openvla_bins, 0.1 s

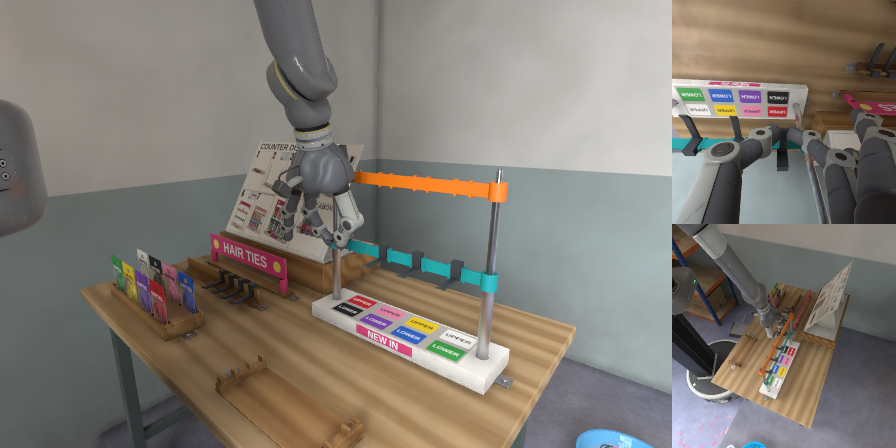R -5 22 687, 16 86 49, -75 -22 63, 5, tips 0 -15 175, 30 95 177, 0 13 178, -30 98 175. Base. Camera 375, -1 -97 -25

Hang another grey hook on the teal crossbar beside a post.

129 128 129 128 128 128 0 128 128 128 128 128 128 128 128 128 128 128 128 128 128 128
